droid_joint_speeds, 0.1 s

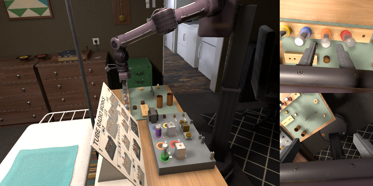R joints 149 -12 -117 70 -77 67 164, 436 88 574, 0 0 -100, 0 -100 0, 110. L joints 73 58 -96 73 -68 -3 133, 503 412 128, 0 0 -100, 47 -88 0, 42. Torso joints 933. Base. Camera 41 1250 595, 35 -81 -46, -93 -38 -5

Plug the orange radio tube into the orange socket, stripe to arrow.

[0.00, 0.00, 0.00, 0.00, 0.00, 0.00, 0.00, 0.00, -0.24, -0.18, -0.03, -0.28, 0.26, 0.01, -0.10, 0.62, 0.001, 0.000, 0.000, 0.00]
